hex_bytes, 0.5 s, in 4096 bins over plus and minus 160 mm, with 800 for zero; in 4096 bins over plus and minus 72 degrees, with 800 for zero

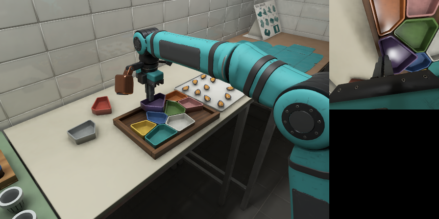R -56 475 779, 0 100 0, 68 0 -73, 4. Camera 539, 0 57 82, 100 0 0

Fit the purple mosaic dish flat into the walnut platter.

7FE8018E5800800800FFF
